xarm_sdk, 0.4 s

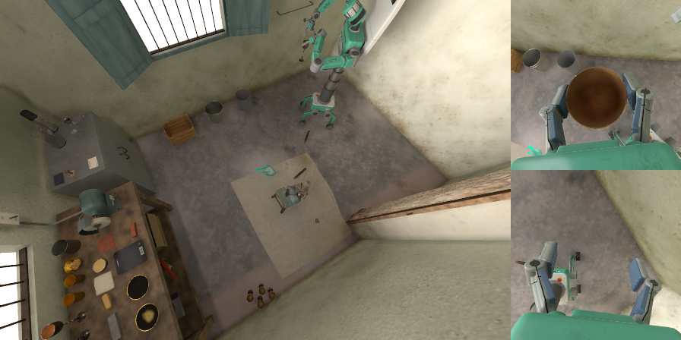R 474 -291 1067, 31 -10 -95, -19 -98 5, 96. L 478 -4 1131, 59 -41 -70, -57 -82 0, 71. Base. Camera 720 2042 2349, 5 -37 -93, -99 -15 1
right.set_servo_cartesian([474.4, -291.2, 1067.4, 177.2, -18.8, -10.0])
right.set_gripper_position(705)
left.set_servo_cartesian([477.8, -4.4, 1130.6, 179.6, -45.9, -34.3])
left.set_gripper_position(523)
base.move(0.0, 0.0, 0.0)

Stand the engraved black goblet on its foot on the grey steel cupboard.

right.set_servo_cartesian([474.5, -290.6, 1067.5, 177.2, -18.8, -10.0])
left.set_servo_cartesian([477.9, -3.7, 1130.9, 179.5, -45.9, -34.2])
left.set_gripper_position(452)
base.move(115.2, -5.4, 10.3)
